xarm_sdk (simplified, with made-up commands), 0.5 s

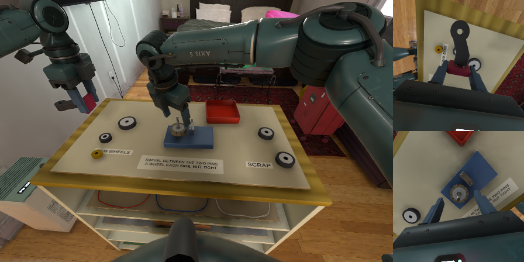R 521 28 102, 16 -13 -98, -65 -76 0, 72. L 540 276 155, 0 1 -100, 99 -12 0, 48. Base. Head -4 42. Camera 113 -6 413, 74 -5 -67, -7 -100 0
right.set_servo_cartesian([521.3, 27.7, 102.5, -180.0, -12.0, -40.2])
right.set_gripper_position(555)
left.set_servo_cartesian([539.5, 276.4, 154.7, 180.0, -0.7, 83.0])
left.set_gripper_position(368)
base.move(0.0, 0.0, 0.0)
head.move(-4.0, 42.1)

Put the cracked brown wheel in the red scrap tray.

right.set_servo_cartesian([522.6, 25.9, 79.7, -179.9, -12.0, -40.2])
left.set_servo_cartesian([539.4, 276.3, 154.9, 180.0, -0.8, 83.0])
left.set_gripper_position(293)
